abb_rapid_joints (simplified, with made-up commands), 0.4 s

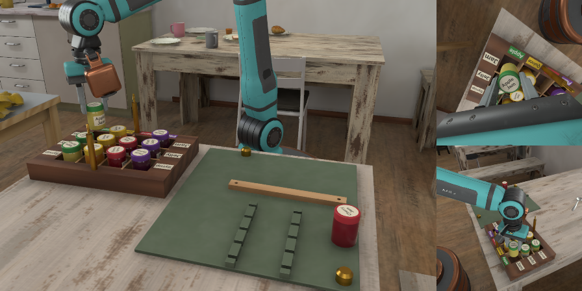R joints 23 5 102 0 73 -76, 641 -253 125, 0 0 -100, -79 61 0, 43. Camera 1388 471 467, -82 -40 -42, -44 90 -1
MoveAbsJ [23.5,4.6,102.5,-0.1,72.8,-75.9], v10, fine, tool0;
g_MoveTo 43.0;

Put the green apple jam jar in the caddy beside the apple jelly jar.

MoveAbsJ [23.6,4.9,103.6,0.0,71.1,-76.3], v40, fine, tool0;
g_MoveTo 38.2;
